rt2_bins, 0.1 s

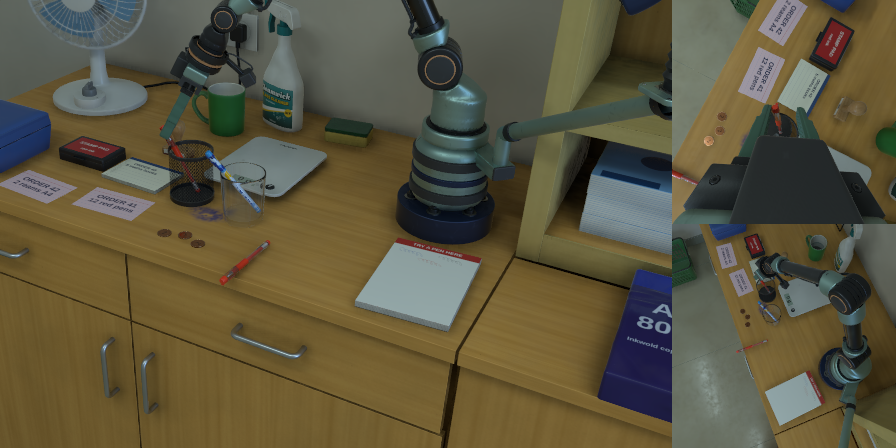R 456 -214 135, 41 -19 -89, -38 -92 2, 36. Camera 667 1197 754, -31 -81 -50, -94 33 6

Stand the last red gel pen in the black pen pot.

0 127 129 132 128 131 130 140
